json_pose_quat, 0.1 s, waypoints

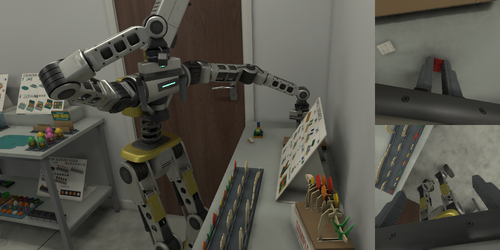R 340 -259 418, 0 0 -100, -41 -91 0, 110. L 425 615 18, 0 0 -100, -100 -1 0, 15. Base. Camera 950 -854 651, -62 70 -34, 77 63 -10
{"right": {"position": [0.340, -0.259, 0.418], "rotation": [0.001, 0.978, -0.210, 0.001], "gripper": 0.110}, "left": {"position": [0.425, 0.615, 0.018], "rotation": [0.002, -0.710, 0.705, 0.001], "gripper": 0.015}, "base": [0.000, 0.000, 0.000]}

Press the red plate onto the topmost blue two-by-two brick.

{"left": {"position": [0.385, 0.602, 0.045], "rotation": [-0.001, -0.711, 0.703, -0.001], "gripper": 0.000}}
